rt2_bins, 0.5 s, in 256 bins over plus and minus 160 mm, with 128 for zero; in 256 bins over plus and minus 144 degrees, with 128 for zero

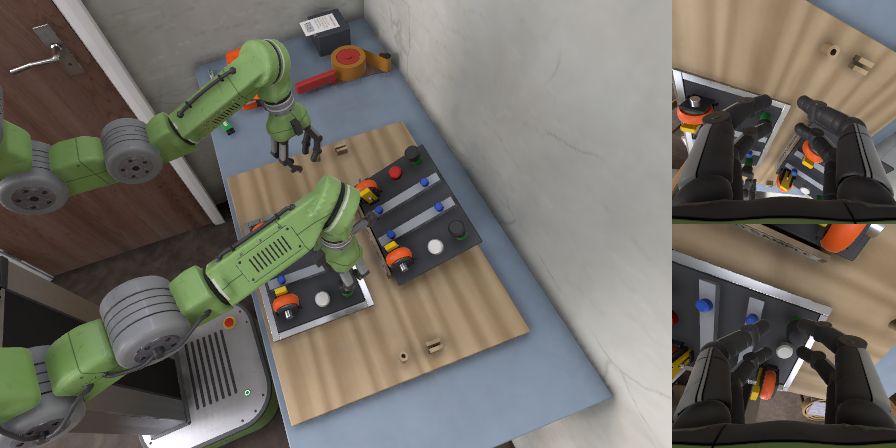R 542 -101 102, 0 0 -100, 31 -95 0, 29, tips 19 -23 147, 18 23 147, -18 23 147, -18 -23 147. L 557 185 137, 8 -14 -99, 95 30 3, 27, tips 18 22 147, 18 -22 147, -18 -22 146, -18 21 147. Base. Camera 470 -411 856, 12 48 -87, 93 -37 -8

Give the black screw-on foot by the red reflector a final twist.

0 131 215 134 128 128 133 194 128 128 128 128 128 128 128 128 128 128 128 128 135 205 149 121 127 144 199 128 128 128 128 128 128 128 128 128 128 128 128 128 128 128
